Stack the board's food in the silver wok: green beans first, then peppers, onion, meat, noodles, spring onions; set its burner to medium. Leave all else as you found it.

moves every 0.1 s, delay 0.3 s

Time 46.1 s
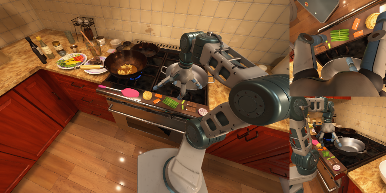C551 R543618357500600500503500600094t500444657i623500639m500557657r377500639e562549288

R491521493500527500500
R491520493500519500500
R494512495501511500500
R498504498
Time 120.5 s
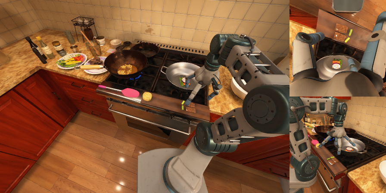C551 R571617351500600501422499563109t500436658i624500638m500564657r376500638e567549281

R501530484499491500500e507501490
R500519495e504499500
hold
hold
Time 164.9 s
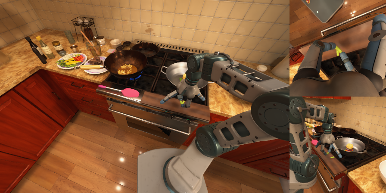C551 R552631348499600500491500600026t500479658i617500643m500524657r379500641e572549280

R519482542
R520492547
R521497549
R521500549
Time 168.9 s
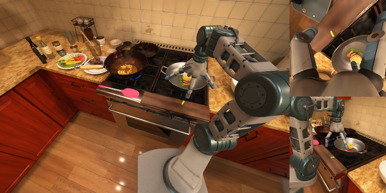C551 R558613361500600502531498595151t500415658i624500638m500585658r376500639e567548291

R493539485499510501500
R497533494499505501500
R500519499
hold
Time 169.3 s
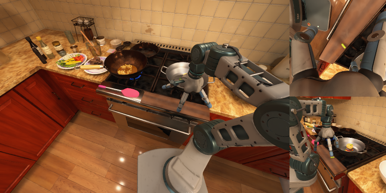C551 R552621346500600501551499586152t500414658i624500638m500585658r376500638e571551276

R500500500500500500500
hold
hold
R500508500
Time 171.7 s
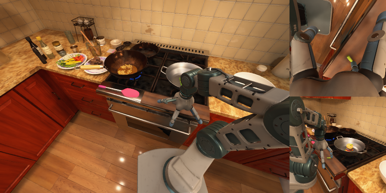C551 R545643336500600501555499584152t500415658i624500638m500585657r376500638e576550277

hold
R502485503500501500500t500511500m500488500
R505471508500502500500
R512470518500504500500t500511500m500489500
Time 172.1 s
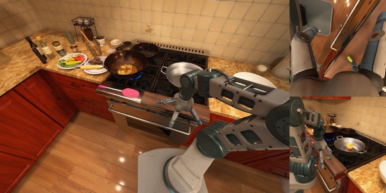C551 R545643335500600500555500584152t500415658i624500638m500585658r376500638e577550276

R518478527499505500500t500511500m500489500
R518488528499504500500t500511500m500488500
R514495522t500511500m500489500
R508499511501501499500t500511500m500489500
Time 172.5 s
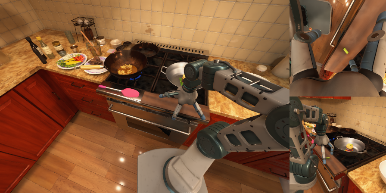C551 R548633340500600501558500581127t500427658i624500638m500573658r376500638e577550275

Rt500511500m500488500
Rt500511500m500488500
Rt500512500m500488500
Rt500512500m500488500
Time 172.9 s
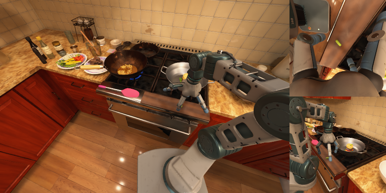C551 R553631347500600500561500580099t500442658i624500638m500560658r376500638e573549280

Rt500513500m500488500
Rt500513500m500487500
R500501500t500506500m500488500
R500503500500501500500t500506500m500494500
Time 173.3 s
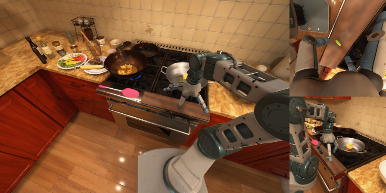C551 R553631347500600500561500580070t500457658i624500638m500545658r376500638e573549280

R500504500t500502499m500498499
R500504501500501500500t500507498i499500501m500494498r501500500
R500504501500501500500t500501500i500500499m500499500r500500499
R500505500t500503499i499500500m500495499r501500501
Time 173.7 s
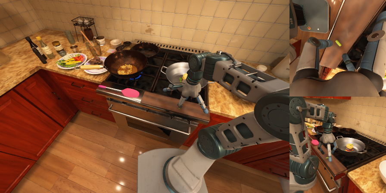C551 R553631347500600500561500579048t500467658i624500638m500533658r376500638e573549280

R500505500500501500500t500498501i501500499m500500501r499500499
R500504500
R500504500500502500500
R500504500
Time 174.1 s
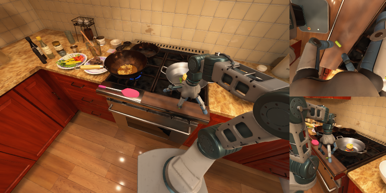C551 R553633347500600500562500578042t500470657i623500638m500531657r377500638e573549280

R500505500500502500500
R500505500
R500504500500501500500
R500504501500501500500
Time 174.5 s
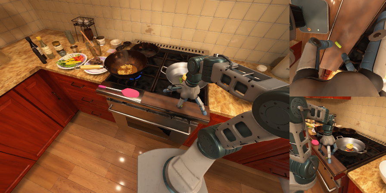C551 R553635348500600500564500577043t500469658i625500638m500531658r376500638e573549281

R499504501500501500500
R499505500500501500500
R500505500500501500500
R500504500500501500500
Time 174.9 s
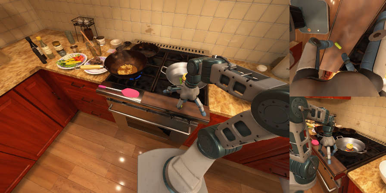C551 R553637348500600500565500576043t500469658i625500638m500531658r376500638e572549282

R500504500500501500500
R500504500500501500500
R500505500
R500505500
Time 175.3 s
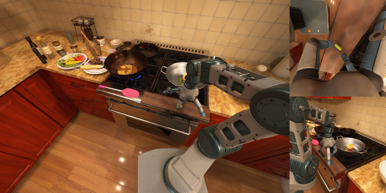C551 R553639348500600500566500575043t500469658i625500638m500531658r376500638e572549283

R500504500
R500504500
R500505500
R500505500
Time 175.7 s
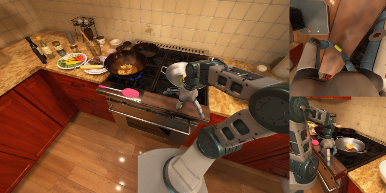C551 R553641348500600500567500574043t500469658i625500638m500531658r376500638e572549283

R500503500
hold
hold
Rt500506500m500495500
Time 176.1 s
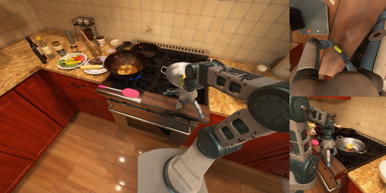C551 R553643348500600500567500574043t500469658i624500638m500531658r376500638e571548284

hold
Rt500506500m500495500
Rt500506500m500495500
Rt500506500m500495500
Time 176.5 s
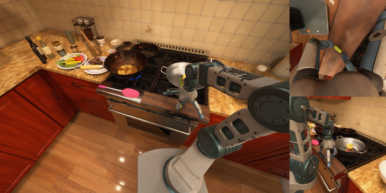C551 R553643348500600500567500574039t500472658i624500638m500529658r376500638e571548284

Rt500506500m500495500
Rt500502499m500499499
Ri497500503m500497498r501500501
Ri495500504r502500502
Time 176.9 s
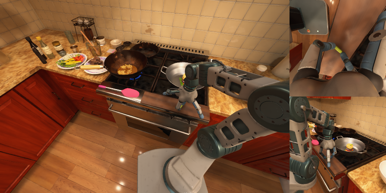C551 R553643348500600500567499574028t500478658i625500638m500525658r376500638e571548284

Rt500502499
R500500500i497500503r503500503
Ri497500502r503500503
Rr504500504
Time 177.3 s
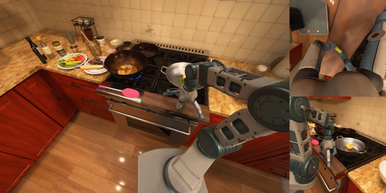C551 R553643348500600500567500574027t500479657i621500641m500524657r377500639e571548284

hold
hold
R500496500i500500501r499500499
R500492500
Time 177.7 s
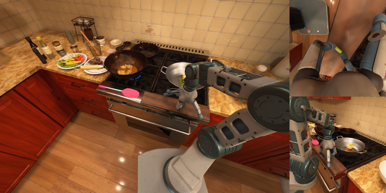C551 R553643348500600500567500574026t500479657i618500643m500524657r380500642e571548284

R500488500
R500486500
R500484500i502500498
R500484500
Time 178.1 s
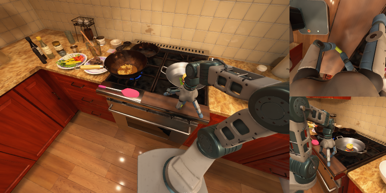C551 R553641348500600500567500574026t500479657i618500644m500524657r381500643e572549284

R500490500
R500496500
hold
hold
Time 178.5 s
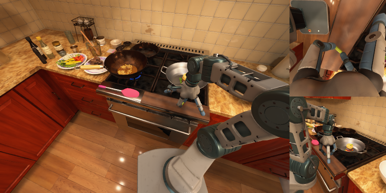C551 R553634348500600500567500574026t500479657i619500643m500524657r381500642e572549281

R500488501
R501474505
R505465515
R508465526500499500500
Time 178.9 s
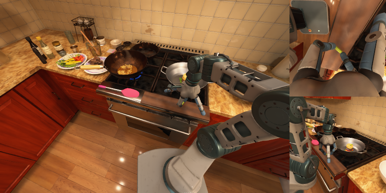C551 R553633348500600500567500574026t500479657i619500642m500524657r381500642e572549281

R512473538500490500500
R514484545500480500500
R514493546500475500500
R513498544500473499500
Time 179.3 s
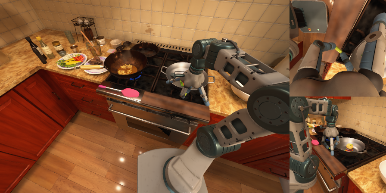C551 R555619355500600500565500576026t500479657i619500642m500524657r380500642e571549283

R512500541501472499500e500508539
R512501541501472500500
R514501543501473500500
R514502547501474500500
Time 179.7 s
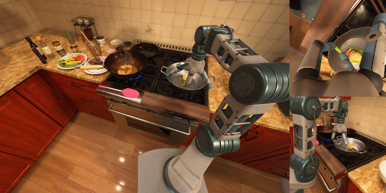C551 R561616374500600499534501594026t500479657i619500642m500524657r380500642e568549300

R512506544501482499500
R511510536501490499500
R506514521
R502517508501499500500
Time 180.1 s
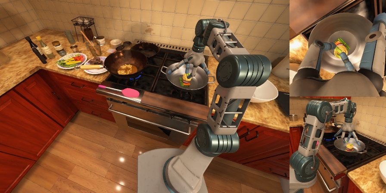C551 R566616389499600499500501600026t500479657i619500642m500524657r380500642e569554318

R500512501
hold
hold
hold
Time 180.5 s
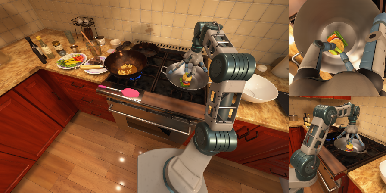C551 R569623399500600500491500600026t500479657i619500642m500524657r380500642e568559327

hold
Rt500501500m500499500
Rt500501500m500501500
Rt500498500m500502500
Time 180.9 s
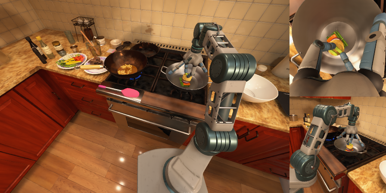C551 R569623399500600500491500600026t500479657i619500642m500524657r380500642e568559327

Rt500496500m500503500
hold
Rt500496500i501500499m500501500r499500499
Ri503500497m500499500r497500497
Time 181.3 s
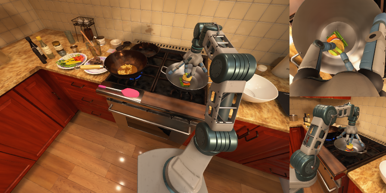C551 R569623399500600500491500600029t500478658i619500642m500526657r380500642e568559327

Ri504500497m500499500
Rt500499500r497500497
Ri502500498r498500498
hold
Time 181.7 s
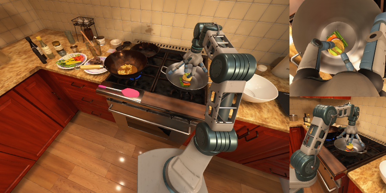C551 R569623399500600500491500600035t500474658i621500641m500527657r379500641e568559327

Ri501500499r499500499
hold
R500499500
R500490500
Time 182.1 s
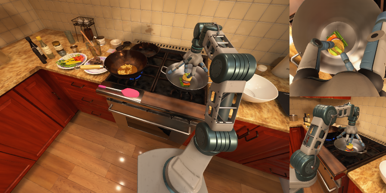C551 R569623399500600500491500600035t500473658i623500639m500527657r377500639e568559327

R500481500
R500476499
R501476499e501503503
R500485500e502505503
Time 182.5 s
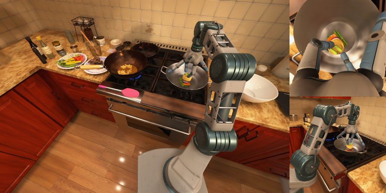C551 R569621399500600500491500600035t500473658i624500639m500527657r376500638e568559327

R500495500
hold
hold
hold
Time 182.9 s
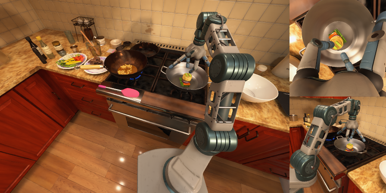C551 R569612399500600500491500600035t500473658i624500639m500527657r376500638e568559328

Rt500497501i499500501m500504502r501500501
Rt500481505i492500507m500520506r508500507
Rt500462505i481500513m500542505r519500513
Rt500448500i474500516m500552500r526500516
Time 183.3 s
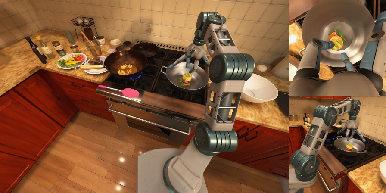C551 R569612399500600500491500600035t500473658i624500639m500527657r376500638e568559328

Rt500454495i477500513m500548495r523500513
Rt500471494i486500507m500531494
hold
hold
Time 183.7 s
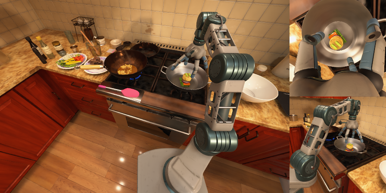C551 R569612399500600500491500600126t500426662i603500653m500571663r397500652e568559328

hold
B498500500
B490500500
B480500500
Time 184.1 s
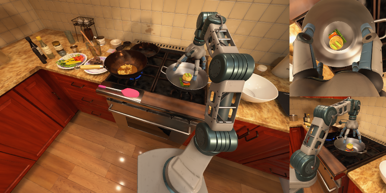C551 R569612399500600500491500600161t500407657i594500657m500593658r406500657e568559328

B470500499
B460500499
B452500499
B445500500
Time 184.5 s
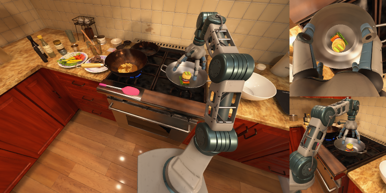C551 R569613399500600500491500600161t500407657i594500657m500593658r406500657e568559330

B440500500
B436500499
B434500499
B434500500
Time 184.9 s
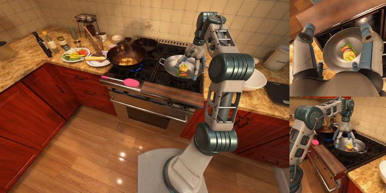C551 R569613399500600500491500600161t500407657i594500657m500593658r406500657e568559328

B436500500
B439500500
B443500500
B449500500
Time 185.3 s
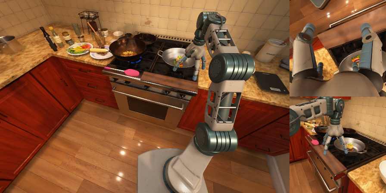C551 R569612399500600500491500600161t500407657i594500657m500593658r406500657e568559332

B458500500
B467500500
B477500500
B487500500
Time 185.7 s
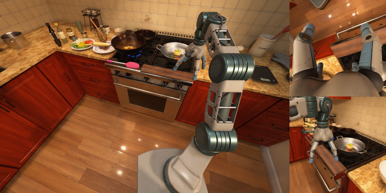C551 R569612399500600500491500600161t500407657i594500657m500593658r406500657e568559331

hold
hold
hold
hold
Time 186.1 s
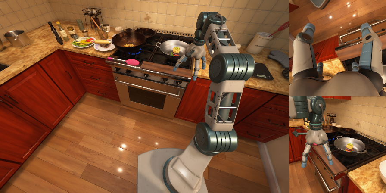C551 R569612399500600500491500600161t500407657i594500657m500593658r406500657e568559328

R489510501507497500500t500505500i495500500m500495500r505500500
R478520502514494499500t500512500i488500500m500488500r512500500e502493467
R471525499521491498500t500512500i488500500m500488500r512500500
R469527499526489497500t500511500i489500500m500489500r511500500
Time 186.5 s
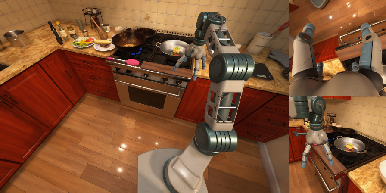C551 R569613400500600501491499600161t500407657i594500657m500593658r406500657e568559328

R468529500528489497500t500512500i489500500m500489500r511500500
R470528500529490496500t500512500i489500500m500489500r511500500
R472527500529493494500t500511500i489500500m500489500r511500500
R473527500529496491500t500511500i489500500m500489500r511500500
